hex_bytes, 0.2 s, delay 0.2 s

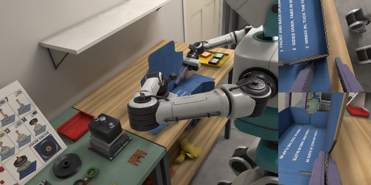R 94 726 1132, -62 40 -67, -74 -1 67, 3. L 47 740 872, 23 94 24, 74 -1 -67, 49. Base. Camera 761, -8 56 83, 99 15 0

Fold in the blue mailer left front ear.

801803808800800800FFF8D18A58417F68367FC9D6800800800
